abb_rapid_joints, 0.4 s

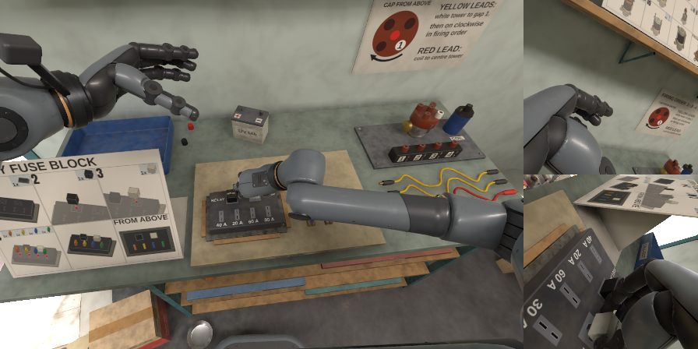R joints 41 49 -71 116 39 -38 -18, 500 5 94, 44 2 -90, -3 100 0, 22, tips 16 26 123, 25 64 125, 6 65 125, -14 42 57. L joints 9 44 12 133 -107 59 -116, 462 94 452, 15 -90 -40, -99 -13 -9, 96, tips 17 13 122, 29 -106 123, 6 -107 125, -18 -107 121. Torso joints 746. Base. Head -2 53. Camera 125 -2 673, 60 -2 -80, -4 -100 0
T_ROB_R: MoveAbsJ [40.7,49.5,-71.2,116.4,38.6,-38.1,-18.0], vmax, fine, tool0;
T_ROB_R: g_MoveTo 21.6;
T_ROB_R: Set_thumb [15.9,26.3,123.3];
T_ROB_R: Set_index [25.0,63.9,125.1];
T_ROB_R: Set_middle [5.6,64.8,124.6];
T_ROB_R: Set_ring [-13.5,42.4,56.6];
T_ROB_L: MoveAbsJ [8.6,44.3,11.8,133.2,-107.0,59.5,-116.4], vmax, fine, tool0;
T_ROB_L: g_MoveTo 96.0;
T_ROB_L: Set_thumb [16.9,12.7,122.0];
T_ROB_L: Set_index [29.1,-106.0,123.5];
T_ROB_L: Set_middle [5.6,-106.9,124.6];
T_ROB_L: Set_ring [-18.0,-107.0,121.0];
Set_torso [746.3];
Set_base [0.0,0.0,0.0];
Set_head [-2.1,53.1];

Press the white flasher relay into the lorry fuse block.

T_ROB_R: MoveAbsJ [40.5,49.0,-71.5,115.7,38.4,-37.8,-18.2], vmax, fine, tool0;
T_ROB_R: g_MoveTo 6.6;
T_ROB_R: Set_thumb [22.8,61.3,108.3];
T_ROB_R: Set_index [23.1,44.1,117.8];
T_ROB_R: Set_middle [5.6,47.7,117.3];
T_ROB_R: Set_ring [-13.3,41.6,57.1];
T_ROB_L: MoveAbsJ [8.6,44.3,11.8,133.1,-107.0,59.5,-116.4], vmax, fine, tool0;
